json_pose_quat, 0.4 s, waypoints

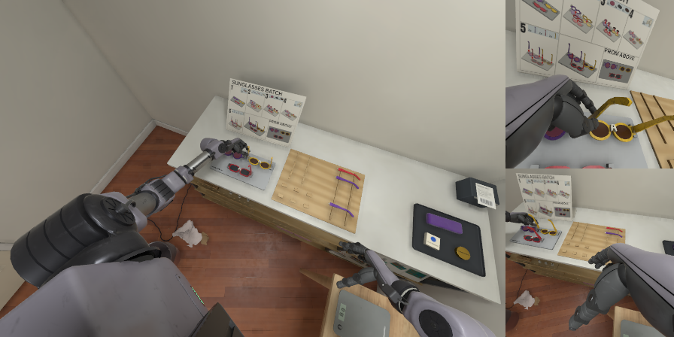R 365 -174 1144, -43 37 -82, 90 28 -34, 96, tips 15 -12 123, 26 105 124, 5 106 125, -16 106 122, -40 102 103. L 516 407 904, 32 -71 -63, -79 -57 24, 1, tips 15 -34 124, 21 -57 125, 5 -45 63, -12 -43 56, -28 -40 51. Base. Head 46 65. Camera 202 43 1727, 29 30 -91, 71 -70 0
{"right": {"position": [0.365, -0.174, 1.144], "rotation": [0.297, -0.599, -0.743, -0.012], "gripper": 0.096, "thumb": [0.015, -0.012, 0.123], "index": [0.026, 0.105, 0.124], "middle": [0.005, 0.106, 0.125], "ring": [-0.016, 0.106, 0.122], "little": [-0.040, 0.102, 0.103]}, "left": {"position": [0.516, 0.407, 0.904], "rotation": [0.286, 0.825, -0.367, 0.319], "gripper": 0.001, "thumb": [0.015, -0.034, 0.124], "index": [0.021, -0.057, 0.125], "middle": [0.005, -0.045, 0.063], "ring": [-0.012, -0.043, 0.056], "little": [-0.028, -0.040, 0.051]}, "base": [0.000, 0.000, 0.000], "head": [0.794, 1.137]}

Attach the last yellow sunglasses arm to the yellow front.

{"left": {"position": [0.518, 0.405, 0.900], "rotation": [0.305, 0.799, -0.378, 0.354], "gripper": 0.000, "thumb": [0.018, -0.045, 0.121], "index": [0.020, -0.046, 0.121], "ring": [-0.012, -0.042, 0.056], "little": [-0.027, -0.039, 0.051]}}
